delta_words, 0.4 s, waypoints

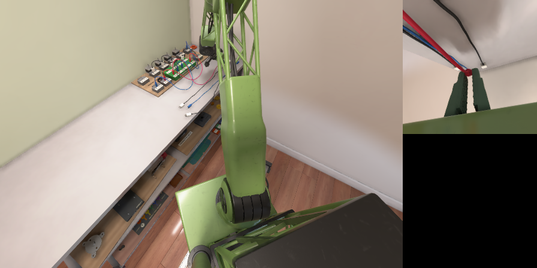R 155 574 1009, 52 72 47, -68 0 73, 11. Base. Head -20 55. Camera 632, 0 82 57, 100 0 0

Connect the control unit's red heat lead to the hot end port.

R left 26 up 23 away 21 tipnear 8 cw 6 tipleft 9 close 11 B500500500 E500500
